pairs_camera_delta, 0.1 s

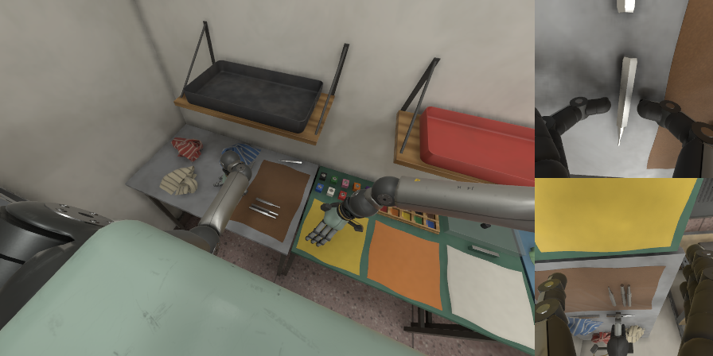R 196 171 735, -32 43 84, -39 75 -53, 126, tips 0 -75 145, 23 74 147, 0 74 147, -23 74 147. L -155 65 934, -6 56 83, 88 43 -23, 26, tips 0 23 129, 23 -102 129, 0 -21 131, -23 -101 131. Base. Head 23 54. Camera 806, 0 -58 -82

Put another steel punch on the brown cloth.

R: position x=+0 y=+0 z=+0 | L: position x=+0 y=+3 z=+4 rotation rx=+0.1 ry=+0.0 rz=+0.0 grip=+1 thumb thumb_x=+0 thumb_y=+0 thumb_z=+0 index index_x=+0 index_y=+0 index_z=+1 middle middle_x=+0 middle_y=+0 middle_z=-1 ring ring_x=+0 ring_y=-2 ring_z=-2 | base forward=+0 left=+0 turn_left=+0.0 | head pan=-0.1 tilt=-0.1
